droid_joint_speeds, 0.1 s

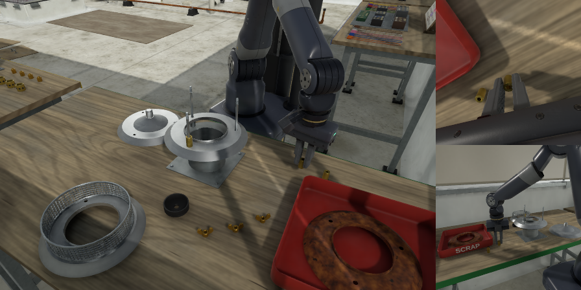R joints -52 30 91 0 59 55, 322 341 45, 0 0 -100, -4 -100 0, 14. Torso joints 424. Base. Camera 891 509 507, -64 -49 -60, -61 79 0

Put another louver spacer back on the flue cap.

[0.23, -0.45, -0.09, 0.00, 0.54, -0.23, 0.91, 0.000, 0.000, 0.000, 0.00]
